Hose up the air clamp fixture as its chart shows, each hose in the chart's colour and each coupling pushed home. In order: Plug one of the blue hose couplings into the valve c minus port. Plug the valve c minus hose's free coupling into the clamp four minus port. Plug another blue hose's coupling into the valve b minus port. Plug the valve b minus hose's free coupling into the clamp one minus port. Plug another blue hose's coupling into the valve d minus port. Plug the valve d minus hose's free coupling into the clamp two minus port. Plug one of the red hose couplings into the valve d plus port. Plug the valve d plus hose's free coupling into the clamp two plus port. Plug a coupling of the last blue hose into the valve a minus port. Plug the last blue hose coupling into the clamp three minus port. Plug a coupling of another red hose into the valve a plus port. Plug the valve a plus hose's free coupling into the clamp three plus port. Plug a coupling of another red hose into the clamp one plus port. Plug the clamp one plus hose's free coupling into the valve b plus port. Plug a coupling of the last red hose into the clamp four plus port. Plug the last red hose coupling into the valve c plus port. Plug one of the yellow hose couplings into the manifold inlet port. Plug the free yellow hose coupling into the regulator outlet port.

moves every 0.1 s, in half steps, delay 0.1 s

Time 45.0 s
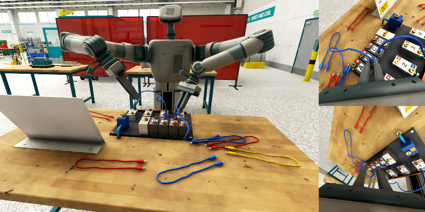C521 R476559432557582506456524587034e382500492 L523591458457584468442501582014e630499482

hold
hold
hold
L501506501
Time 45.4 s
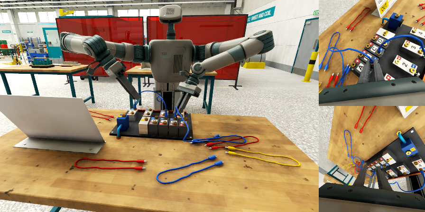C521 R476559432557582506456524587034e382500492 L523592458456584468442501582014e630500482

L501510501
L501516501
L501522501
L501528501
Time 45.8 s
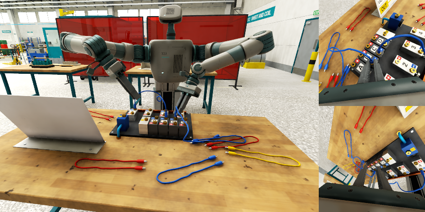C521 R476559432557582506456524587034e382500492 L523592458456584468442501582014e630501482

L501528501
L501522501
hold
hold
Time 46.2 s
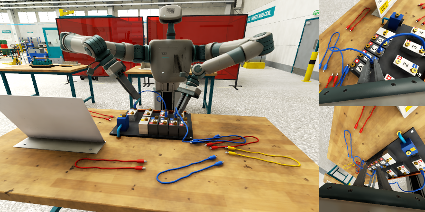C521 R476559432557582506456524587034e382500492 L523593458456583467442501582014e631503482

L503510503
L503500503503500497510
L503498503503500497509
hold
hold
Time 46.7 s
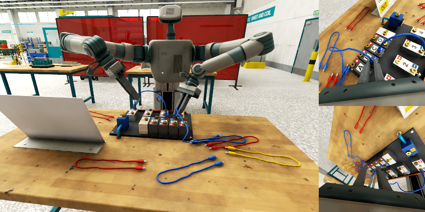C521 R476560431557582506456524587034e382500492 L523593458456584468442501582014e630502482

hold
hold
L503494503
L510480507
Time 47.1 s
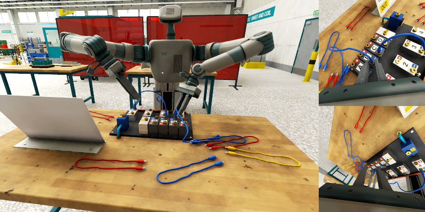C521 R476559431557582506456524587034e382500492 L523593458457584468442501582023e630501482

L520462514e511460517
L532436524500498500500e529436533
L541416533501498499500e539420546
L548402537504496499500e543410558
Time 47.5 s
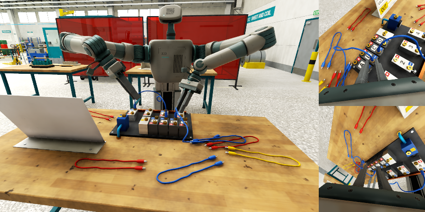C521 R476560431557582506456524587034e382500492 L527586460457584468442501581023e632496484

L555394536509492497500
L561390525514486494500
L571392509518480493500
L585406487521476493500
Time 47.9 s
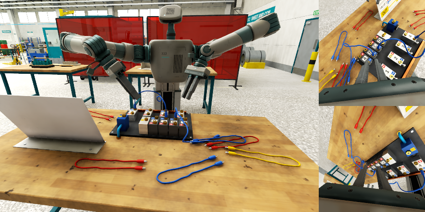C521 R476559432557582506456524587034e382500492 L537568465461587470437498578023e640479495

L603424468524474493500
L622452450524474493500e556498557
L635474440523474492500e551512546
L643492435521472490500e542520534
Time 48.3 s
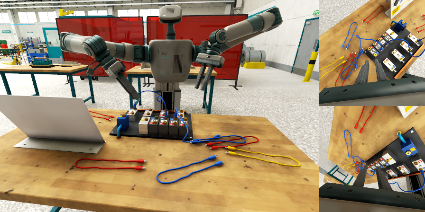C521 R476559432557582506456524587034e382500492 L554556459468592477426491567023e649472508

L645502436520472489500e534526523
L636520439520470489500e523528509
L625544444518470487500e514536492
L611576450517470486500e512560475
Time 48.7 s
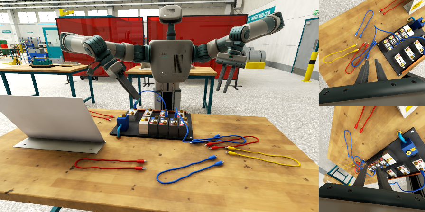C521 R476559431557582506456524587034e382500492 L578557447477596484415488552023e656476514

L598604457516470485500e503568463
L589624460516470485500e493566456
L584632462516470485500e490572453
L578632465513470485500e488582450
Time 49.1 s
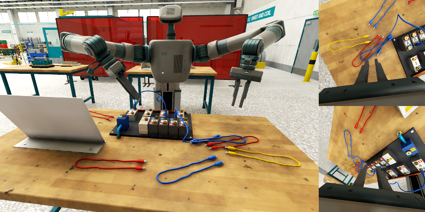C521 R476560431557582506456524587034e382500492 L595575439487599491407490535023e658486509

L571626469513470485500e482578450
L558610476510472485500e478558457
L543588483509476486500
L524566490506484489500
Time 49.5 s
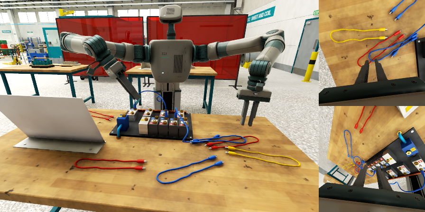C521 R476559431557582506456524587034e382500492 L606596434496600498402496518023e656498502

L510548496503490492500
L503532500
L501522501
hold
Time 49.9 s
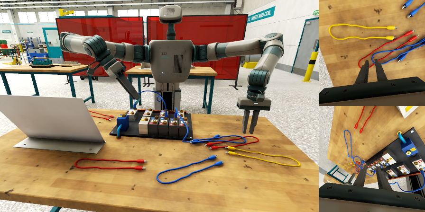C521 R476559431557582506456524587034e382500492 L608604433500600500401500512023e653502498

hold
hold
hold
L500510503
L500520503
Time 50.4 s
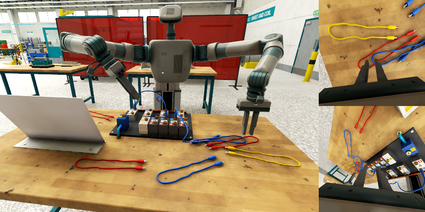C521 R476559431557582506456524587034e382500492 L609606433501600500401501512023e653503497

L500536503
L499542501
L499542501
L499534501
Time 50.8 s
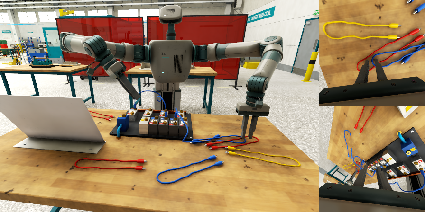C521 R476559431557582506456524587034e382500492 L608612433501600500401501512023e652506496

L500522503
hold
hold
L500498503499498501478
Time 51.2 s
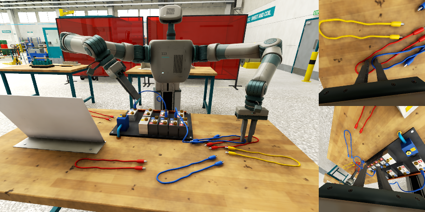C521 R476559431557582506456524587034e382500492 L608616433501600500401501512023e652509496

hold
hold
L501498501500500500500
hold
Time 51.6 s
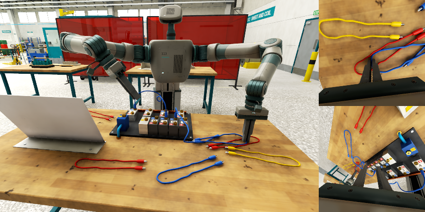C521 R476559431557582506456524587034e382500492 L608616433500600500401500511005e652509496

hold
L499498501
hold
hold
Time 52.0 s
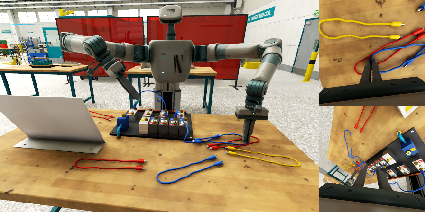C521 R476559431557582506456524587034e382500492 L608616433500600500401500511005e652509496

hold
hold
L500484503
L500466506e499480501
L500436511e506462511
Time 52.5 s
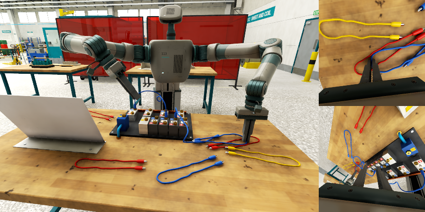C521 R476559431557582506456524587034e382500492 L608615433500600500401500511005e652509496

L498410521e511450520
L497384534e518438533
L494370545e521432541
L492364558e524434547
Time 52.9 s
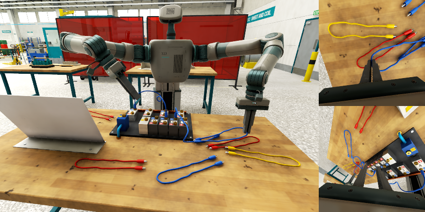C521 R476559431557582506456524587034e382500492 L608602435500600499401500511005e654501500

L492370569e525434554
L489392589
L489418609
L488446633
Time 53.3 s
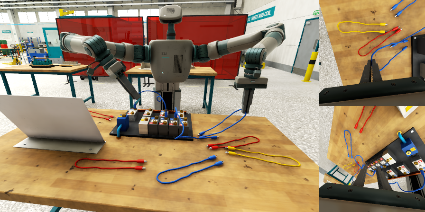C521 R476559431557582506456524587034e382500492 L606580446500600499401500511005e660489510

L489464646e545484577
L489480651e545494577
L496490647e542500577
L513512627
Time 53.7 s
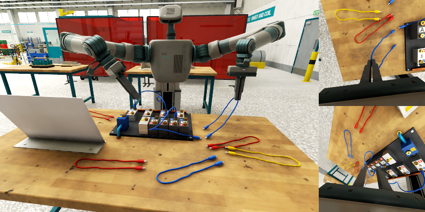C521 R476559432557582506456524587034e382500492 L605572469501600498401501511005e668485524

L535536601e550558571
L562568566e555588570
L583592539e552606570
L597606519e545606571
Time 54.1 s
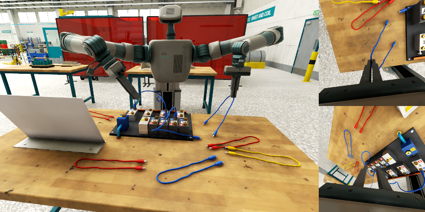C521 R476559432557582506456524587034e382500492 L609577488500600499401500512005e677493537

L605610507e533584568
L605610492
L602606478
L595598471e508548517
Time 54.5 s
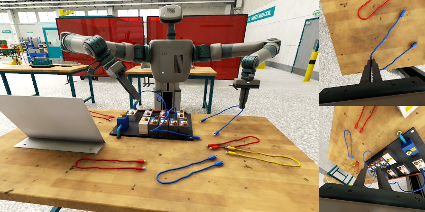C521 R476560432557582506456524587034e382500492 L627596489499600500401499511005e684509549

L585588470
L568568475
L547548482
L524524490
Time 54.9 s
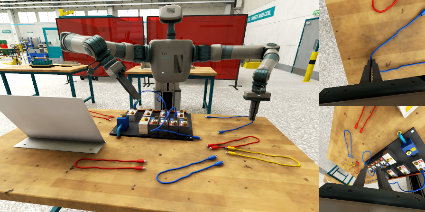C521 R476559431557582506456524587034e382500492 L642612484500600501401500511005e685516552

hold
L501500499
hold
hold
hold
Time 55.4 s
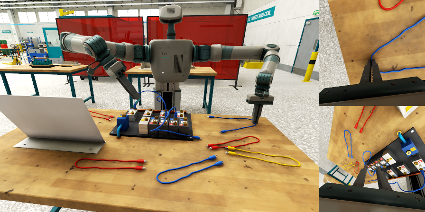C521 R476559431557582506456524587034e382500492 L645616482500600500401500511005e685517552

hold
L496496501
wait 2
L499498501
hold
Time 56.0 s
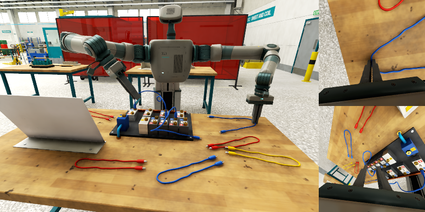C521 R476559431557582506456524587034e382500492 L645615482500600500401500511005e685517551

hold
R511490509491490503500 L499498501500500500529
R525482514483480506500 L499496501
R551476526472464508500 L500488503
R572478536463452511500 L500474503
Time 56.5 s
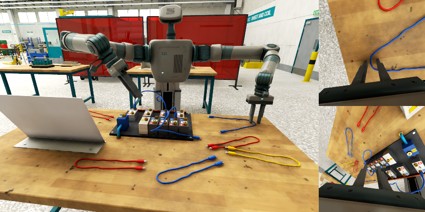C521 R479558433555584505449528582034e383499491 L644615482500600500401500511034e684517551

R590482546459442512500 L500454503
R599488552456436515500 L500434503
R601494555457432517500 L499418501
R604496555457430517500e584456448 L499412501
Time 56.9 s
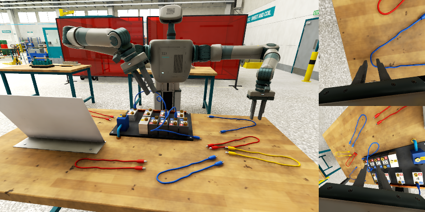C521 R494555440546589502423539551034e390494485 L645607482500600500401500511034e685516553

R606496556460430517500 L499420501e501480510
R606498556462430518500 L499436501
R601506557464430521500 L499458501
R596516552467428521500
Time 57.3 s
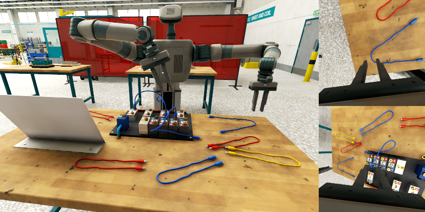C521 R513555449536593497407536505034e405486477 L645594482500600499401500511034e685513556

R586536547470428521500
R575558542472426522500
R565578537474426522500
R558590536474426522500e615520460
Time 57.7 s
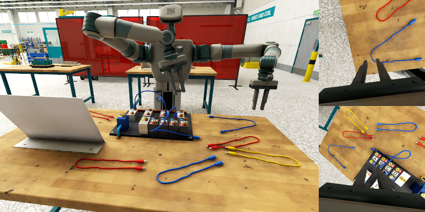C521 R528562457525597493411520459034e425482468 L645593482500600500401500511034e685512556

R555596533477426522500e619526464
R553598534480424525500
R553598534481424527500
R552598533483424528500
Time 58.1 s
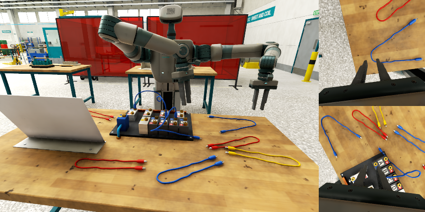C521 R538579462514598489437500422034e445486461 L645593482500600500401500511034e685512556

R551598532486424528500
R546594530488426528500e626544494
R535580521491432525500e607538501
R523566511493440524500
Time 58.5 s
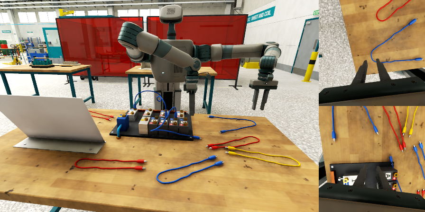C521 R547597467502599485479486403034e468493458 L645593482500600500401500511034e685512556

R508548500494456517500
R497536491497470511500
R493524487
R493516490
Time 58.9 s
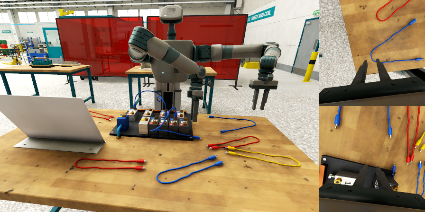C521 R549605467496598482506483402034e479498458 L645593482500600500401500511034e685513556

hold
R497502500
hold
hold
hold
